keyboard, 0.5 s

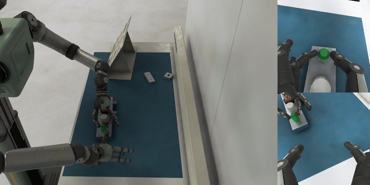R -144 1059 815, 26 70 67, 93 -1 -36, 96, tips 0 -58 145, 23 102 129, 0 56 146, -23 100 132. L -203 1113 1019, 6 66 -75, -100 0 -7, 28, tips 0 23 145, 23 -77 146, 0 -22 147, -23 -77 146. Base. Camera 2095, -1 66 75, 100 1 0

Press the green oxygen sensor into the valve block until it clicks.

R> x1 L> d1 r42 z17 thumb 0 9 0 index 0 -21 -13 middle 0 -9 0 ring 0 -23 -13
